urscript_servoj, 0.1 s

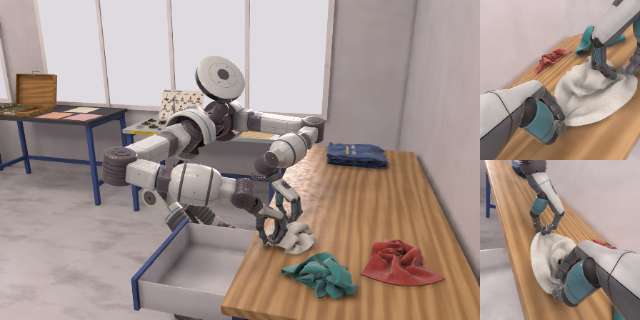R joints 82 93 -59 117 107 -43 -33, 584 -440 825, 2 3 -100, 69 72 4, 18, tips 22 39 153, 30 78 155, 6 76 155. L joints 122 7 -99 114 46 -87 100, 591 -239 821, 3 -2 -100, -98 19 -4, 0, tips 23 -51 150, 29 -73 153, 6 -70 152. Torso joints 318. Base. Camera 1023 -1729 1587, -38 87 -31, 92 40 0
servoj([1.4269, 1.6259, -1.0367, 2.0335, 1.8737, -0.7562, -0.5712]) # right
rq_move(217) # right
set_thumb([0.022, 0.039, 0.153]) # right
set_index([0.030, 0.078, 0.155]) # right
set_middle([0.006, 0.076, 0.155]) # right
servoj([2.1344, 0.1231, -1.7276, 1.9853, 0.7948, -1.5257, 1.7432]) # left
rq_move(255) # left
set_thumb([0.023, -0.051, 0.150]) # left
set_index([0.029, -0.073, 0.153]) # left
set_middle([0.006, -0.070, 0.152]) # left
set_torso([0.318])
set_base([0.000, 0.000, 0.0000])

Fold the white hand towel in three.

servoj([1.4249, 1.6225, -1.0385, 2.0292, 1.8684, -0.7603, -0.5687]) # right
rq_move(238) # right
set_thumb([0.022, 0.044, 0.153]) # right
set_index([0.030, 0.073, 0.155]) # right
set_middle([0.006, 0.070, 0.155]) # right
servoj([2.1310, 0.1216, -1.7319, 1.9810, 0.7955, -1.5239, 1.7410]) # left
set_thumb([0.025, -0.075, 0.139]) # left
set_index([0.029, -0.052, 0.146]) # left
set_middle([0.006, -0.063, 0.149]) # left
set_base([0.000, 0.000, 0.0003])
